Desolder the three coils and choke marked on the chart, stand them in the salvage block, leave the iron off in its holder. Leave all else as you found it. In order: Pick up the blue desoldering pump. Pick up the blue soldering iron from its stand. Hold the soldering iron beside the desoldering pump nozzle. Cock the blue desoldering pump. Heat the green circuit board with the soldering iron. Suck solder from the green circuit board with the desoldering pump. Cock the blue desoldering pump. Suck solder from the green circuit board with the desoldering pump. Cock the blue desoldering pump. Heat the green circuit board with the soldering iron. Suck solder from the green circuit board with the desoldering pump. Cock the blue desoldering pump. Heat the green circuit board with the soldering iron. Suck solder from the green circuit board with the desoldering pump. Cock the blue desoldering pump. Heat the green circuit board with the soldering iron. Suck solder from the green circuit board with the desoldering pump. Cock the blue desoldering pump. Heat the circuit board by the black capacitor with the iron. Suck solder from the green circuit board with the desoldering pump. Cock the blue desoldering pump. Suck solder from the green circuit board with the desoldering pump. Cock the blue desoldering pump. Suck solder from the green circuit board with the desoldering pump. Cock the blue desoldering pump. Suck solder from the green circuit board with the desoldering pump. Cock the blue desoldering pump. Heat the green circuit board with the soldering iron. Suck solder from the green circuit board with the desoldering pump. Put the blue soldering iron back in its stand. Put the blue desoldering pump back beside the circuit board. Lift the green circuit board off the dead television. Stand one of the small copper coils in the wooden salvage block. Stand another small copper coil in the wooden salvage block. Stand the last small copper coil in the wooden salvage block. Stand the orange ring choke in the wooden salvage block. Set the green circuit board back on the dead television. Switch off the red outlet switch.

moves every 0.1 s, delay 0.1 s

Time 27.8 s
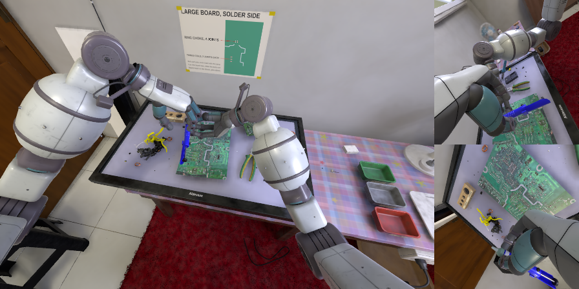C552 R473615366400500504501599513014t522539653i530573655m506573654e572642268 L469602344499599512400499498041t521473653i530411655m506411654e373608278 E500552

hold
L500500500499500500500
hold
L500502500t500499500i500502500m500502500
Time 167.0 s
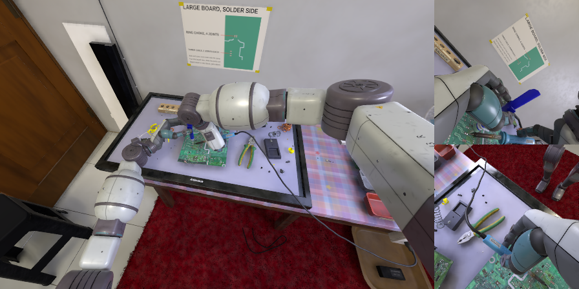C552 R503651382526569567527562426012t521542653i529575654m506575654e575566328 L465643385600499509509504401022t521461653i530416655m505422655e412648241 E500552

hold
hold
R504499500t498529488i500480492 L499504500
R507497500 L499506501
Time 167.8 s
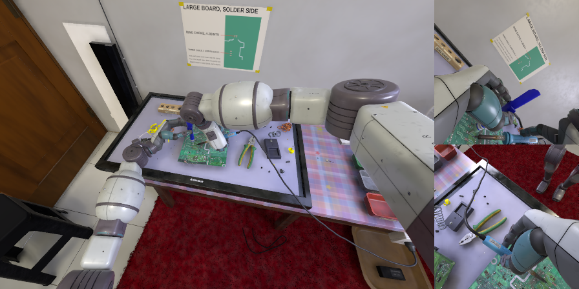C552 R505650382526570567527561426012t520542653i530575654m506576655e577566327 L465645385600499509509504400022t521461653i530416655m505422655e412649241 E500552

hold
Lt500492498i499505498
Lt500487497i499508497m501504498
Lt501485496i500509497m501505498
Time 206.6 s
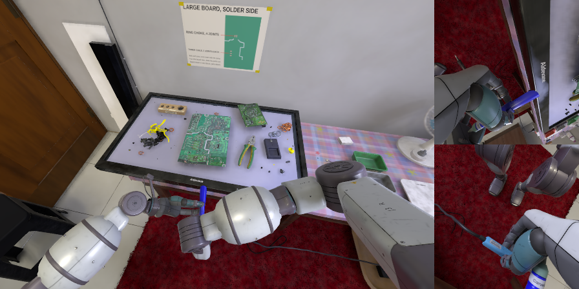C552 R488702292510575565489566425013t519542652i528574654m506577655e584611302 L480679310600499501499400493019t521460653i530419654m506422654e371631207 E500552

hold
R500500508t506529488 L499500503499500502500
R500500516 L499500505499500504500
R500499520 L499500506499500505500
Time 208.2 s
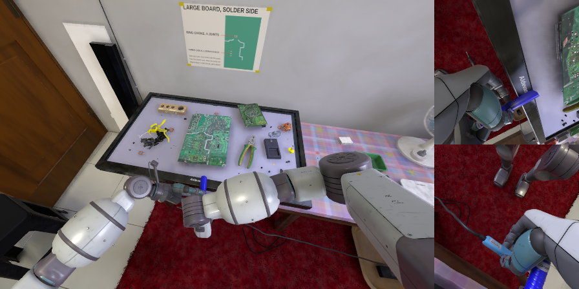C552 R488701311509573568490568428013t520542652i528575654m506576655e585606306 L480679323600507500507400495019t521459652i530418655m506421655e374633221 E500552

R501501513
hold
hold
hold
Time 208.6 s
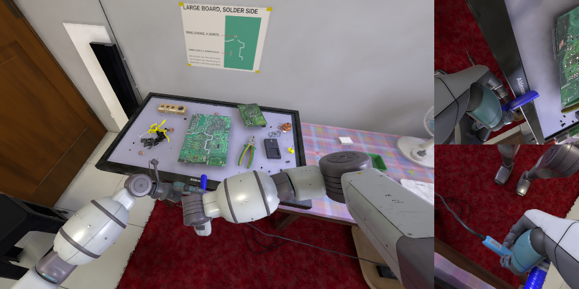C552 R488701312509572569490569429013t520542652i528575654m506576655e585606306 L480679324600507500507400495019t521459652i530418655m506420655e374633221 E500552

hold
hold
L500501500498500498500t501494498i500506498m500505498
L500502500497501496500t500499500i500501500m500501500
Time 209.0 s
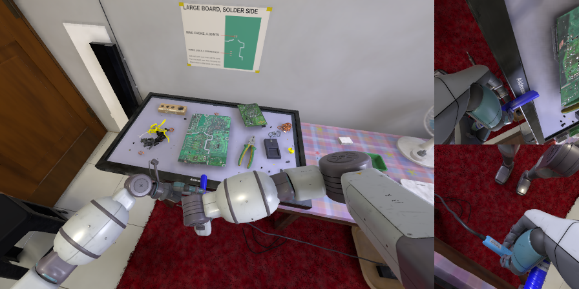C552 R488701312509572569490570429013t520542652i528575654m506576655e585606306 L480679324600507500507400495019t521459652i530418655m506420655e374633221 E500552

L500502499497501495500t500501500i500499500m500499500
L499503499498501495500
L500502499498501497500i500501500m500499500
Lt500501500i500501500m500499500
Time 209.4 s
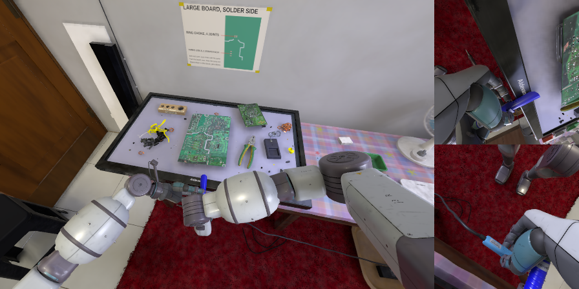C552 R488701312509572569490570429013t520542652i528575654m506576655e585606306 L480679324600500499500400498023t521461653i530415655m506419655e375634221 E500552

L500501500t500502500i500500499m500498500
hold
hold
Li499500500
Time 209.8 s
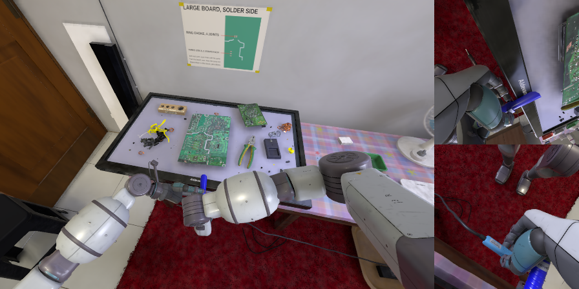C552 R488701312509572569490570429013t520542652i528575654m506576655e585606306 L480679323600500498500400499027t521463653i530414654m506417655e375634221 E500552

hold
L499502501
hold
L500502502t500501500
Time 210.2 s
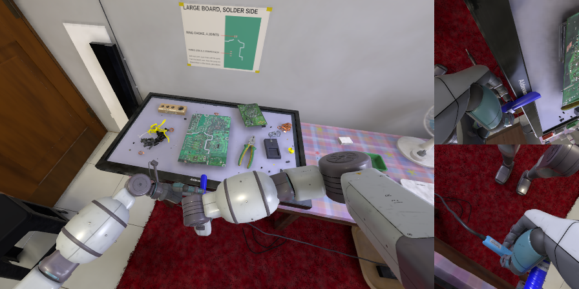C552 R488701312509572569490570429013t520542652i528575654m506576655e585606306 L479680323600500498500400499027t521463653i530414654m506417655e375634221 E500552

Lt500501500i500501500
Li500502500
Li500503500
Lt501499500m500505499
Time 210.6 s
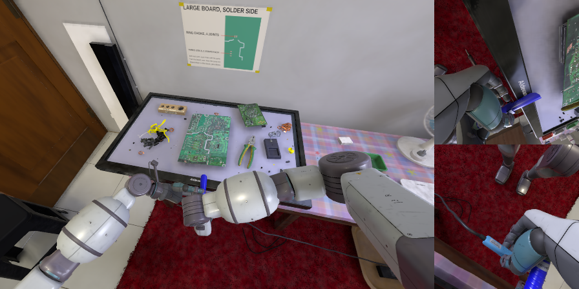C552 R488701312509572569490570429013t520542652i528575654m506576655e585606306 L479680324600500498500400499027t521464653i529416654m506417655e375634222 E500552

Lt501497500i500504500m500506499
L501500500i500499500m500506500
Lt500502500i500499500m500505500
Lt500499500i500503500m500500499
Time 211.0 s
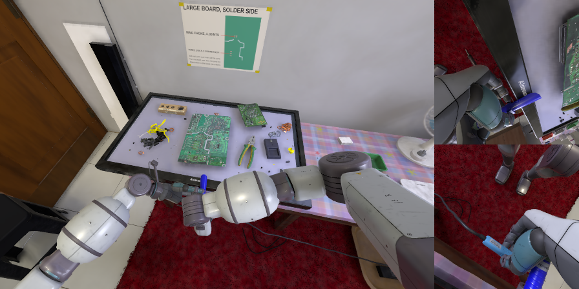C552 R488701312509572569490570429013t520542652i528575654m506576655e585606306 L480680324600500498500400499023t521463653i530416655m506422655e375634221 E500552

Lt500498500m500500499
Li500504499
hold
Lm500501499
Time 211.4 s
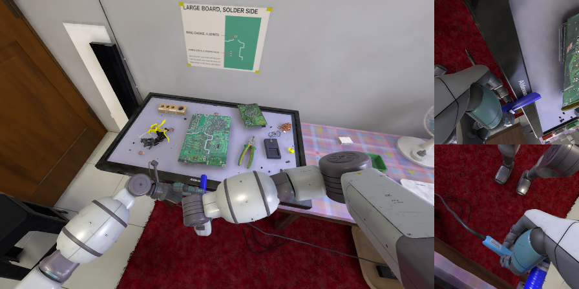C552 R488701312509572569490570429013t520542652i528575654m506576655e585606306 L480680324600500498500400499023t521463653i530418655m506421654e375634221 E500552

hold
hold
hold
Lt500498499
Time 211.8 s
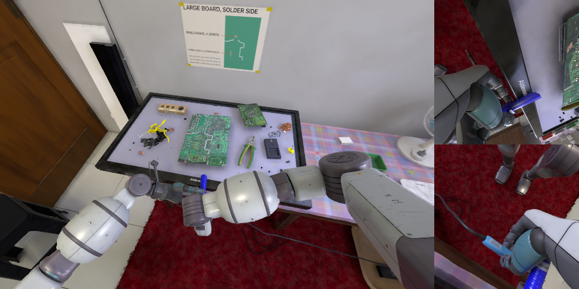C552 R488701312509572569490570429013t520542652i528575654m506576655e585606306 L480680324600500498500400499023t521463653i530418654m506421654e375634221 E500552

hold
hold
Lm500501500
hold
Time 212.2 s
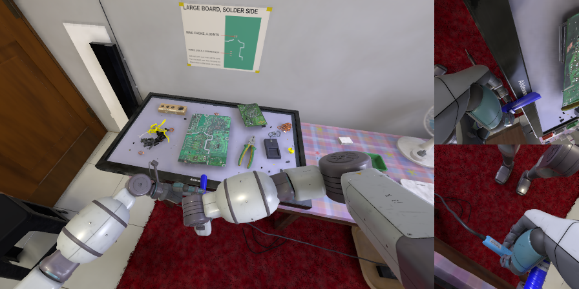C552 R488701312509572569490570429013t520542652i528575654m506576655e585606306 L480680324600500498500400499023t521462653i530418654m506421654e375634221 E500552

hold
R501501500e501496502 L500500500
R501501490 L500500499
R501501481 L500500499
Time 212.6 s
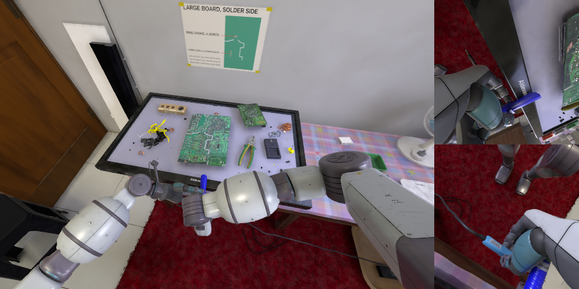C552 R488701312509572569490570429013t520542652i528575654m506576655e585606306 L480680323600500498500400499023t521462653i530418654m506421654e375634221 E500552

R500501471 L500500499i500502500
R499499463 L500498499
R500498459 L500494499t501498500
R507489462 L498483500
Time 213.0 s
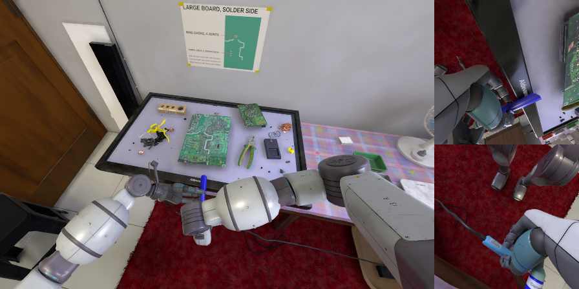C552 R488702301510575566489566426013t520542652i528575654m506576655e585608304 L480680323600500498500400499023t521463653i530417655m506421654e375634220 E500552

R515477469 L495472501
R523464485500499498500 L493466504502500500500
R527457499500498495500e518474512 L492467506504500500500
R529452510500497493500 L491470511510500500500
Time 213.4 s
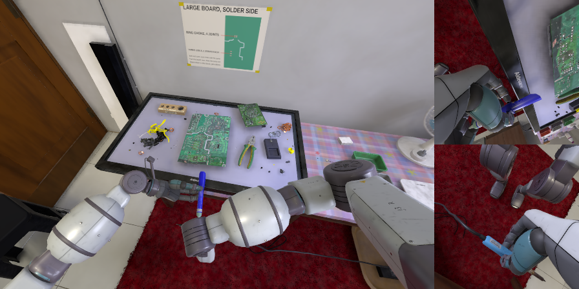C552 R495691289510575565491566426013t520542652i528575654m506576655e592605303 L478669324600501499501400498023t521463653i530418655m506421654e370630221 E500552

R529451513499497493500 L489472516516499500500
R530452514499497493500 L489474518520499500500
R530452514500498493500 L489474519521499500500
R529453515500497493500 L489475519521499500500
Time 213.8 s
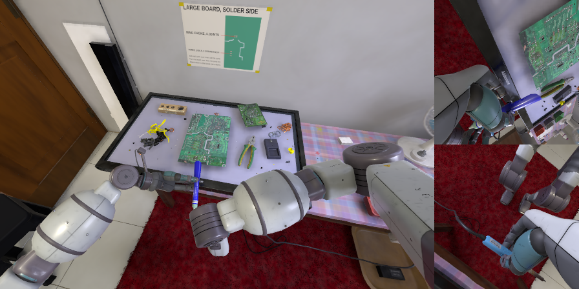C552 R507672293513575565500566425013t520542652i528575654m506576655e600592308 L473658330600502500502403476023t521463653i530418655m506421654e368628219 E500552

R527454518500497494500 L488476519520498500500
R522460525500498494500 L489476519520498500500
R516468533500498494500 L490477520520499500500
R508478545500498494500 L491480523520499500500
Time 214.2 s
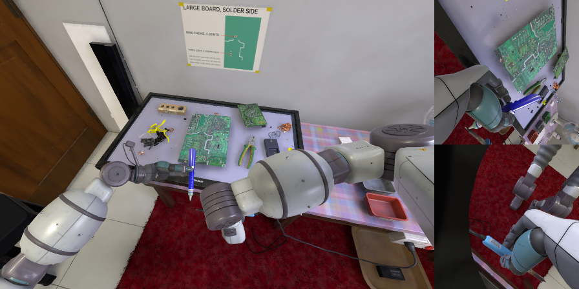C552 R517655301516574565508565424013t520542652i528575654m506576655e608579311 L469648338600502502503414449023t521463653i530418655m506421654e367628218 E500552

R503484553501498494500e497473513 L492483526520498500500
R499488557501499495500e493477513 L494486528520498500500
R498489557500498496500e491479512 L496489530521498500500
R498490557500498496500e490482511 L498492532521498500500
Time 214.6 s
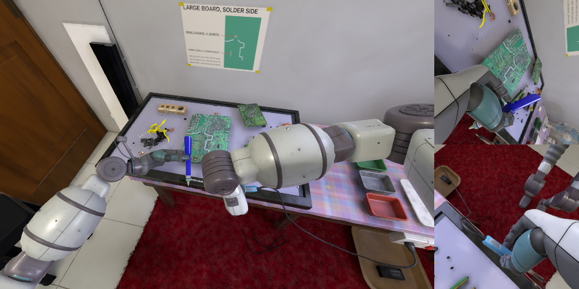C552 R518648322520573566514564425013t520542652i528575654m506576655e606569315 L466641349600503503504432427023t521463653i530418655m506421654e372632220 E500552

R498490558500498496500e488483511 L498493534520498500500
R498491558500498495500e487485511 L498494535520498500500t501497499i500503499
R498491558501497496500e485485511 L498495536520498500500
R498490558501497496500 L499495535520498501500
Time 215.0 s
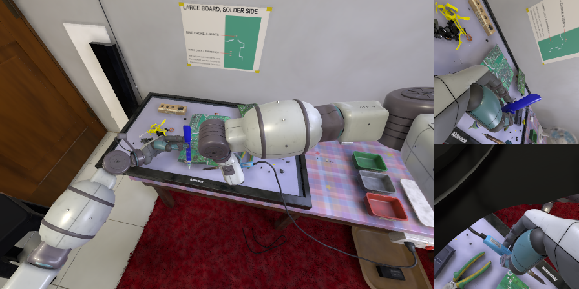C552 R518645345523572565520562424012t521542652i528575654m506575655e601563320 L465639362600502505506455411023t521463653i530418655m506421654e382638226 E500552

R498490557501498496500 L499495535520498501500
R495493553501498496500 L499495534520498500500
R491498547501498497500 L499495534520498500500
R485506536501498498500t502529489i501480493 L499498531518498500500
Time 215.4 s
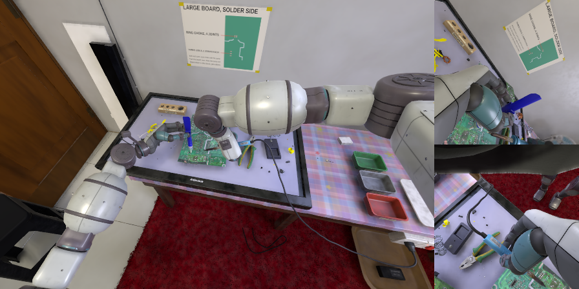C552 R516641367525571566525561425012t522542652i528575654m506575655e592559324 L465637377600501507507482402023t521463653i530418654m506421654e396644236 E500552

R480512526 L499503526516498501500
R476518518e470508508 L499512516
R476518515e471508507 L500517506504499500500
R484512509 L500513501
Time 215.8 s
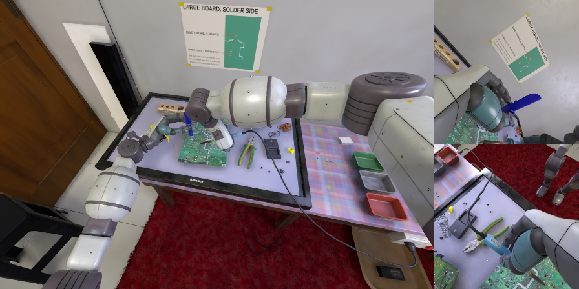C552 R510645377525570566527561425012t522542653i530575654m507575655e583561326 L464638385600500509509500400023t521463653i530418654m506421654e405646241 E500552

hold
R500499500
hold
hold
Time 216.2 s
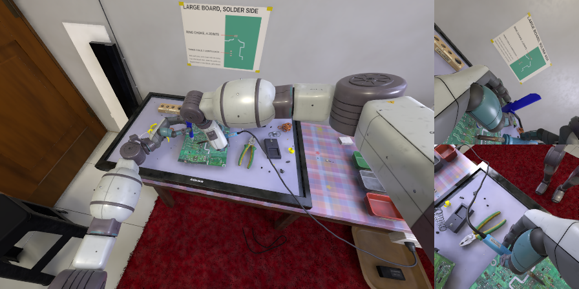C552 R506648380525570567527561426012t522542653i530575654m507575655e579563328 L464641386600500509509501400023t521463653i530418654m506421654e408647241 E500552

hold
hold
L499500499
hold
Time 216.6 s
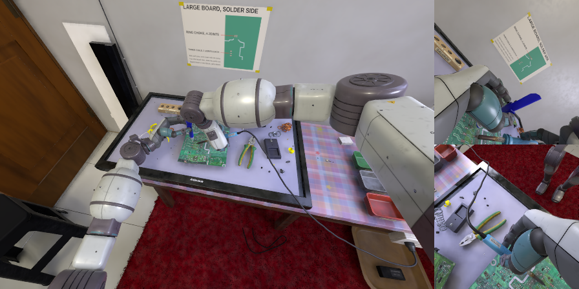C552 R506648380525570567527562426012t522542653i530575654m507575655e579563328 L465641386600500509509500400023t521463653i530418654m506421654e408647241 E500552

hold
hold
R496502504 L500500500499500500500
R492505508499499501500 L501500500498500500500
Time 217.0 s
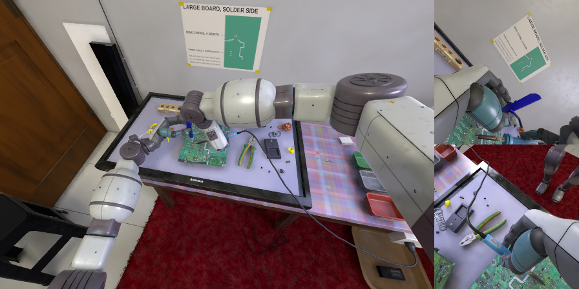C552 R506648380525570567527562426012t522542653i530575654m507575655e578563328 L464641385600500509509500400023t521463653i530418654m506421654e407647241 E500552

R492506507t501529488m500491496 L501501501498500500500
R496505503 L501501501498500501500
R499504500 L501501500498500501500
R500503499 L501500500498500501500
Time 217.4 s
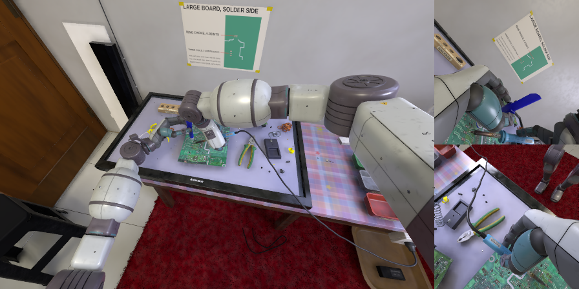C552 R503650382524571567527561425012t521542653i530575654m506575655e576564328 L465642386600501509509497400023t521463653i530418654m506421654e406646241 E500552

R500502499 L501501500498500500500
R499501499 L501500501498500500500
hold
hold
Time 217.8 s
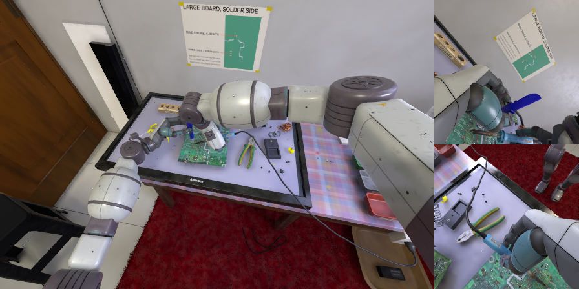C552 R503651382524571567527561426012t521542653i530575654m506575655e576565328 L465642386600501509509495401023t521463653i530418654m506421654e405646241 E500552

hold
hold
hold
Rt500529489i499480492 L501500499
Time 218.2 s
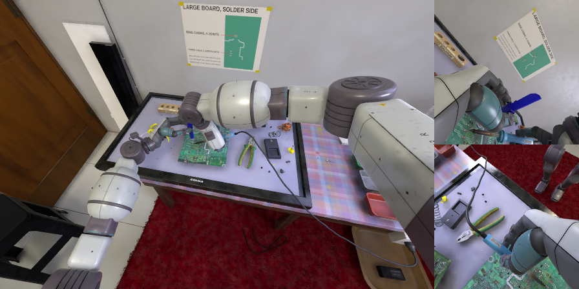C552 R503651382524571567527561426012t521542653i530575654m506575655e576565328 L465642386600501509509495401023t521463653i530418654m506421654e405646241 E500552

hold
hold
hold
hold
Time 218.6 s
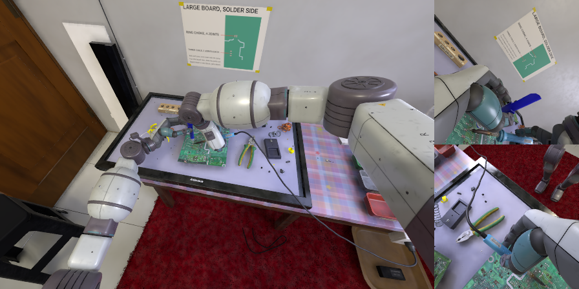C552 R503651382524571567527561426012t521542653i529575654m506575655e576565328 L465642386600502509509495401023t521463653i530418654m506421654e405646241 E500552

hold
hold
L500501500
hold
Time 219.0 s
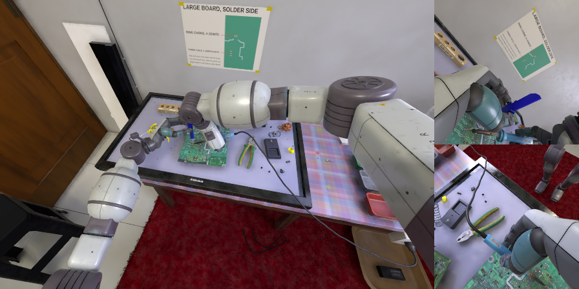C552 R503651382524571567527561426012t521542653i529575654m506575655e576565328 L465642386600502509509495401023t521463653i530418654m506421654e405646241 E500552

hold
hold
hold
hold
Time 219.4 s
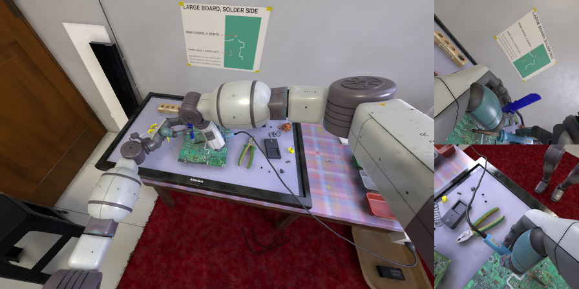C552 R503651382524571567527561426012t521542653i529575654m506575655e576565328 L465642386600501509509495401023t521463653i530418654m506421654e405646241 E500552

Rt499529488
hold
L500501500
R500500499
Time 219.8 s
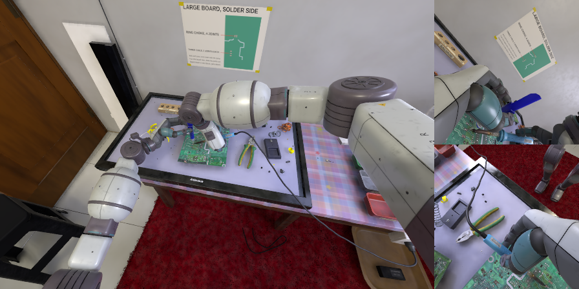C552 R503651382524571567527561426012t521542653i529575654m506575655e576565328 L465642386600502509509495401023t521463653i530418654m506421654e405646241 E500552

hold
hold
hold
hold
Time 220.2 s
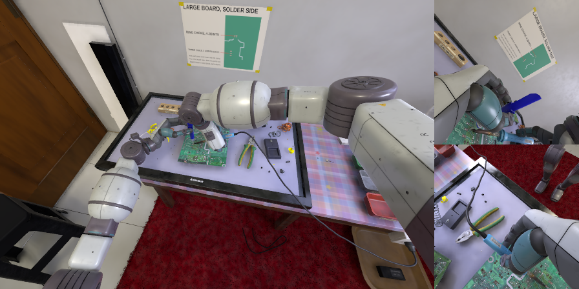C552 R503651382524571567527561426012t521542653i529575654m506575655e576565328 L465643386600501509509495401023t521463653i530418654m506421654e405646241 E500552

hold
hold
L500501500
hold
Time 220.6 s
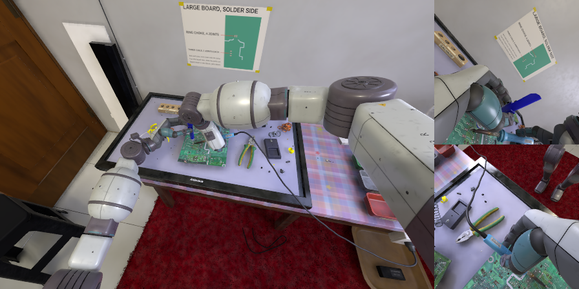C552 R503651382524571567527561426012t521542653i529575654m506575655e576565328 L465643386600502509509495401023t521463653i530418654m506421654e405646241 E500552

hold
hold
hold
L500500500
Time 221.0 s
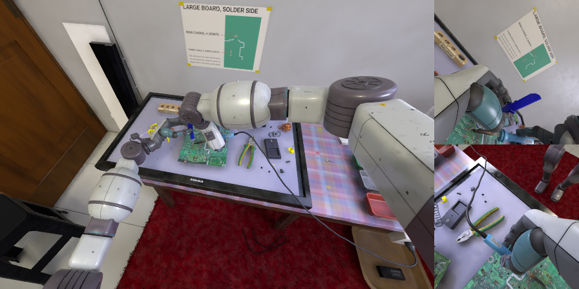C552 R503651382524571567527561426012t521542653i529575654m506575655e576565328 L465643386600501509509495401023t521463653i530418654m506421654e405646241 E500552

hold
hold
R500500499
R499500498
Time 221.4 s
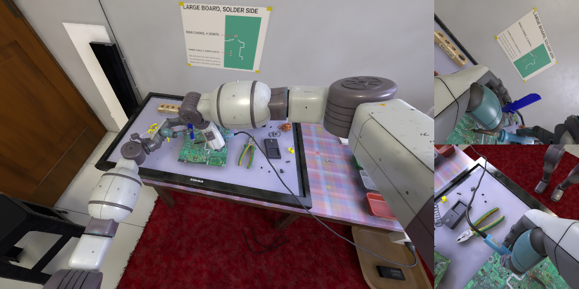C552 R503651382524571567527561426012t521542653i529575654m506575655e576565328 L465643386600502509509495401023t521463653i530418654m506421654e405646241 E500552

hold
hold
Lt502496500
Rt498529488m501492497
